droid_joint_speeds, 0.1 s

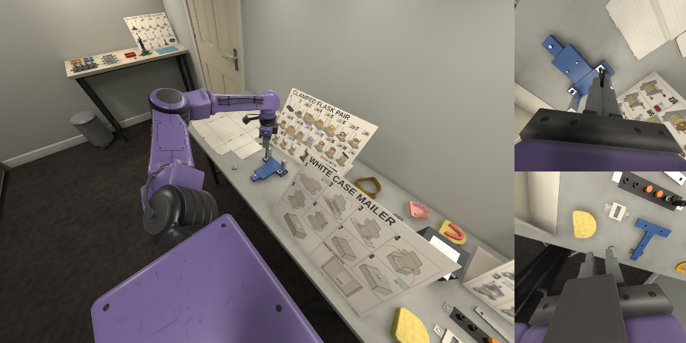R joints 147 70 36 124 -45 -98 45, 411 -300 212, 0 0 -100, 48 -87 0, 20. L joints 124 74 42 88 -54 -89 -16, 490 498 124, 0 0 -100, 77 64 0, 4. Torso joints 812. Base. Head 52 52. Camera 96 60 671, 38 49 -79, 79 -61 0

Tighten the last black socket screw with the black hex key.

[-0.01, 0.01, -0.01, 0.02, -0.02, 0.01, 0.01, 0.78, -0.39, 0.11, 0.49, -0.02, -0.07, -0.12, -2.19, 1.00, 0.007, 0.000, 0.000, 0.00, 0.00, 0.00]
